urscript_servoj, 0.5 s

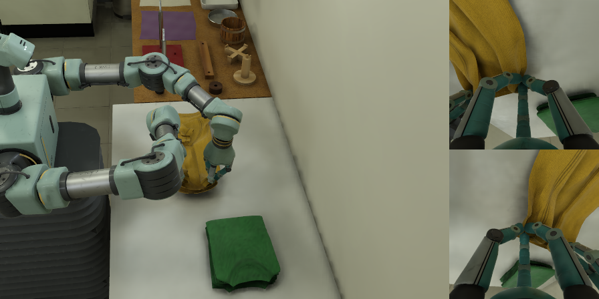R joints 107 15 -108 110 -112 86 -111, 449 -17 865, 13 0 -99, 99 -1 13, 2, tips 0 -8 148, 8 4 147, -9 6 148. L joints 97 -1 -102 55 -106 105 20, 571 -27 865, -10 -1 -100, 100 0 -10, 2, tips 0 4 147, 11 -7 144, -8 -7 147. Torso joints 260. Base. Camera 382 -1010 1995, 15 69 -71, 99 -15 6
servoj([1.8686, 0.2600, -1.8846, 1.9207, -1.9469, 1.5042, -1.9446]) # right
rq_move(251) # right
set_thumb([0.000, -0.008, 0.148]) # right
set_index([0.008, 0.004, 0.147]) # right
set_middle([-0.009, 0.006, 0.148]) # right
servoj([1.6974, -0.0118, -1.7840, 0.9595, -1.8440, 1.8374, 0.3568]) # left
rq_move(251) # left
set_thumb([0.000, 0.004, 0.147]) # left
set_index([0.011, -0.007, 0.144]) # left
set_middle([-0.008, -0.007, 0.147]) # left
set_torso([0.260])
set_base([0.000, 0.000, 0.0000])

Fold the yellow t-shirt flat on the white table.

servoj([1.9074, 0.2205, -1.8774, 1.8885, -1.9101, 1.5467, -1.9713]) # right
rq_move(230) # right
set_thumb([0.000, 0.011, 0.136]) # right
set_index([-0.014, -0.008, 0.131]) # right
set_middle([0.016, -0.009, 0.131]) # right
servoj([1.7185, 0.0305, -1.7603, 0.9988, -1.8260, 1.8398, 0.3534]) # left
rq_move(241) # left
set_thumb([0.000, -0.014, 0.136]) # left
set_index([-0.004, 0.003, 0.134]) # left
set_middle([0.015, 0.008, 0.131]) # left
set_base([0.000, 0.000, -0.0003])
